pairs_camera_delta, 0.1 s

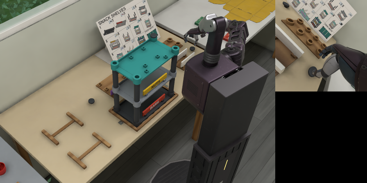R 331 -307 2187, -5 70 71, -83 -42 36, 49, tips 13 9 104, 20 70 105, 5 70 105, -8 34 55, -18 33 50. Base. Camera 1405, 1 -70 -71

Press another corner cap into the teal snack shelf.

position x=+17 y=+5 z=+8 rotation rx=+0.9 ry=+2.1 rz=+0.0 grip=+1 thumb thumb_x=+0 thumb_y=+0 thumb_z=+0 index index_x=+0 index_y=+0 index_z=+0 middle middle_x=+0 middle_y=+0 middle_z=+0 ring ring_x=+0 ring_y=+0 ring_z=+0 little little_x=+0 little_y=+0 little_z=+0 | base forward=+0 left=+0 turn_left=+0.0
